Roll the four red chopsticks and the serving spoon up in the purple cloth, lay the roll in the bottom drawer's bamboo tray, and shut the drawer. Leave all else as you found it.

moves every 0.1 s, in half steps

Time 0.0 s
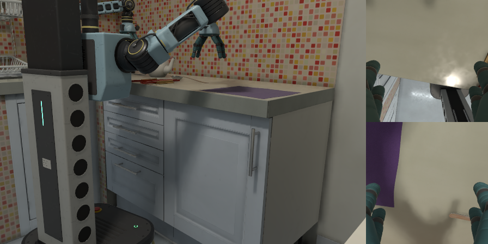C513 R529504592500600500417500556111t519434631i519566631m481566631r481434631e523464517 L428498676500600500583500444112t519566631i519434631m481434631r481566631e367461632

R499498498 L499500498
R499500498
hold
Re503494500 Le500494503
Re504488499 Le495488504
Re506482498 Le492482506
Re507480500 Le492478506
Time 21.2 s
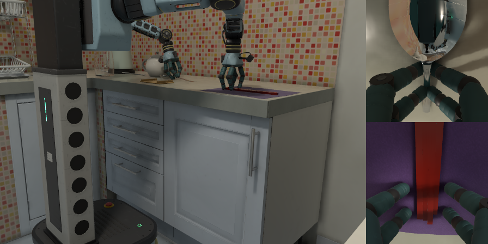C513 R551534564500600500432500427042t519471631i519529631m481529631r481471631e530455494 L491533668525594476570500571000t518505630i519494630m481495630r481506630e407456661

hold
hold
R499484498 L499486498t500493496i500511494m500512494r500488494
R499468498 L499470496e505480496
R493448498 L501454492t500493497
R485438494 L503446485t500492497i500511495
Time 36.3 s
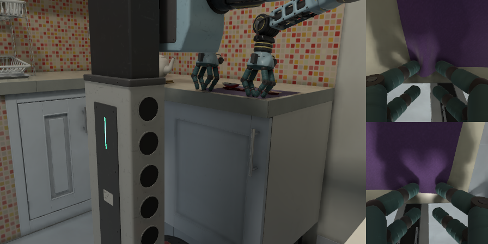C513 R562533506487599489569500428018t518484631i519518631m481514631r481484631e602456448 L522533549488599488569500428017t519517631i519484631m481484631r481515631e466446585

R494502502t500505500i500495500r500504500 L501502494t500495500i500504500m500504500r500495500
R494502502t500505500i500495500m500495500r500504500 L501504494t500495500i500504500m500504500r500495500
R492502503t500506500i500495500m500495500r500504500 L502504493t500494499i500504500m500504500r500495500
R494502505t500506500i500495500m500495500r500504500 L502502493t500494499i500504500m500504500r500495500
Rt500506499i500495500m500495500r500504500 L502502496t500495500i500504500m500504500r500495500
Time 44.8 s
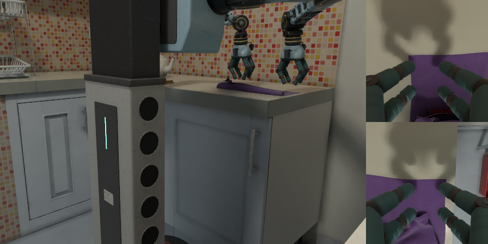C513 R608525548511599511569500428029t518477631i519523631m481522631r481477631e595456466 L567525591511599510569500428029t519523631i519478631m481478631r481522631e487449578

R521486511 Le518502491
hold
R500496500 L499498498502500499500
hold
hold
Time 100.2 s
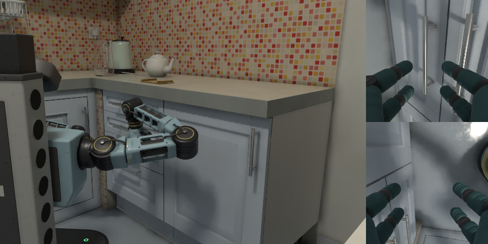C513 R457610565512599512430517430063t519460631i519540631m481540631r481460631e503578508 L409632621552567553548426547035t518526631i519474631m481475631r481526631e308576574

hold
hold
hold
hold
hold
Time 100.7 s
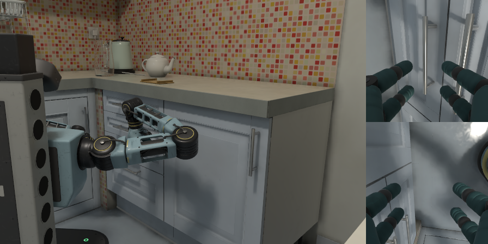C513 R457610565512599512430517430063t519460631i519540631m481540631r481460631e503578508 L409632621552567553548426547035t518526631i519474631m481475631r481526631e308576574

done
